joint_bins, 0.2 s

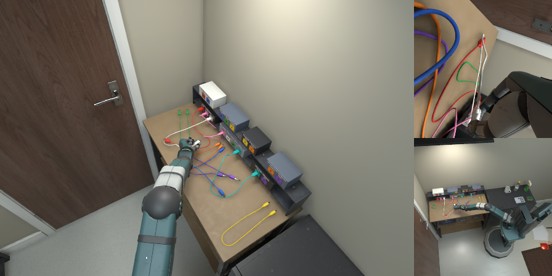R joints 36 62 73 -23 -76, 694 -492 91, 22 -88 -43, 96 26 -5, 5, tips 16 32 124, 16 58 125, 7 45 63. Torso joints 619. Base. Camera 61 -142 977, 54 -35 -76, -52 -85 3

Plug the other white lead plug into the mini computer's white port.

130 130 127 124 126 0 128 128 128 128 128 128 128 128 128 128 128 128 128
